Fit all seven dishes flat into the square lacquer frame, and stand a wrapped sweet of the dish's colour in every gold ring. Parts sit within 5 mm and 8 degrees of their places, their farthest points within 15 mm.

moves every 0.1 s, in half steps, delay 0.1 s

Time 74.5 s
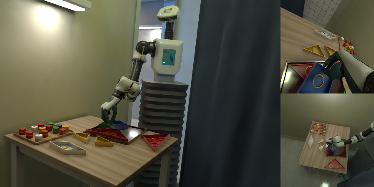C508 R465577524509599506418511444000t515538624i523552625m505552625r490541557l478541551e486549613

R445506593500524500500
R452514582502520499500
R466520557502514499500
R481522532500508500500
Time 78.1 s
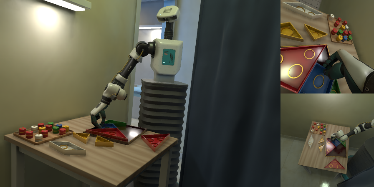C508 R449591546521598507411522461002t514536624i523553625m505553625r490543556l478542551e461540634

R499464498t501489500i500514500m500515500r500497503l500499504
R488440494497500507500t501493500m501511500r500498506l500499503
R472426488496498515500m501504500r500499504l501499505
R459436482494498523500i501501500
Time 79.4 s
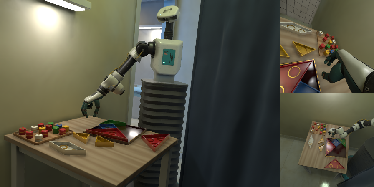C508 R435574541498600500409498458027t515526624i524567625m506568625r491540566l479539560e452534632

B500496525
B501492542
B501490555
B502488564
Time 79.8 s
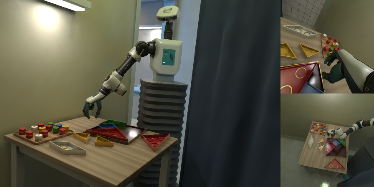C508 R441574534498600499412498452027t515526624i524567625m506568625r491540566l479539560e451534626

B502488568
B502488565
B501490558
B501492545
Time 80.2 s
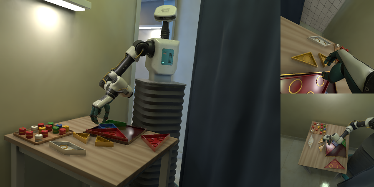C508 R456575513498600499423498436027t515526624i524567625m506568625r491540566l479539560e449535606

B500495529
hold
hold
R500496500 B500500500
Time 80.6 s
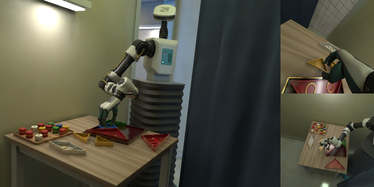C508 R466575504498600499430498429027t515526624i524567625m506568625r491540566l479539560e450535596

R491496490
R477498475500498500500
R456498455500496500500
R440498441500494500500
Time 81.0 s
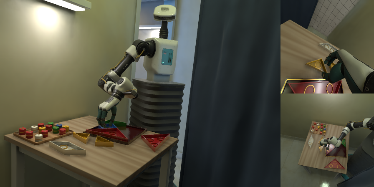C508 R463575501498600499430498428027t515526624i524567625m506568625r491540566l479539560e446530593

R429496429500492500500
R425496424498492500500
R420496421498494500500
R420498421498494500500
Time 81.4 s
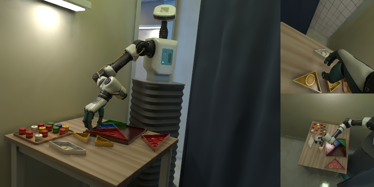C508 R449575488499600499434499425027t515526624i524567625m506568625r491540566l479539560e441524585

R420502421498492500500
R424514426498492500500
R437530438498494500500
R450546451498494500500
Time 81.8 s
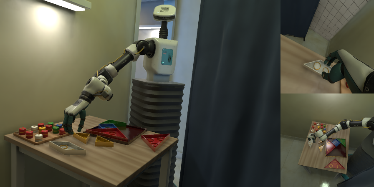C508 R432576472499600499438499422027t515526624i524567625m506568625r491540566l479539560e447522573

R471548468
R488542485
R499526496
R502510501
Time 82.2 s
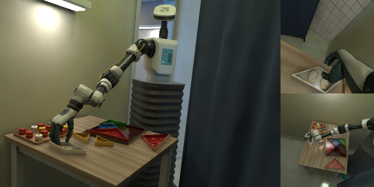C508 R424586464500600499440499420027t515526624i524567625m506568625r491540566l479539560e459524562

R503500503
hold
hold
hold
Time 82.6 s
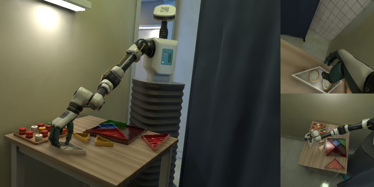C508 R424587464499600498440498420027t515526624i524567625m506568625r491540566l479539560e459524562

hold
R503494505
hold
hold
hold
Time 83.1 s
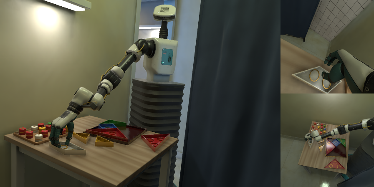C508 R424587464499600498440498420027t515526624i524567625m506568625r491540566l479539560e459524562

R496492507
R490490511500502502500
R487494516
R489498515500502500500
R492500510500502500500
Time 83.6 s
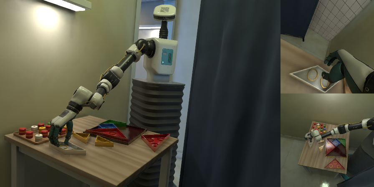C508 R422587465498600498439498421027t515526624i524567625m506568625r491540566l479539560e457524564

hold
hold
hold
hold
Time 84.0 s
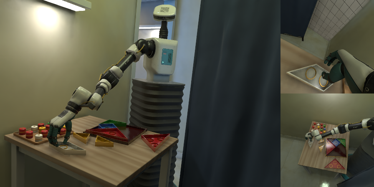C508 R421587466498600499438498421027t515526624i524567625m506568625r491540566l479539560e456524564

hold
R502512501t500504500i500496500m500495500
R504528501
R504528501t500504500i500496500m500495500
R504514501t500504500i500495500m500495500
